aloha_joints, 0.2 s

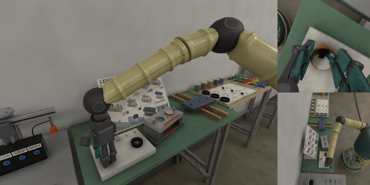R joints 124 -7 61 86 -49 -65 -23, 654 291 56, 0 0 -100, 99 13 0, 47. Torso joints 507. Camera 264 410 475, 75 -54 -38, -59 -81 -2
[2.170, -0.114, 1.059, 1.504, -0.863, -1.130, -0.404, 0.42, 0.507]

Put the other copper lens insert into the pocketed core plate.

[2.203, -0.081, 1.069, 1.530, -0.847, -1.146, -0.413, 0.31, 0.507]
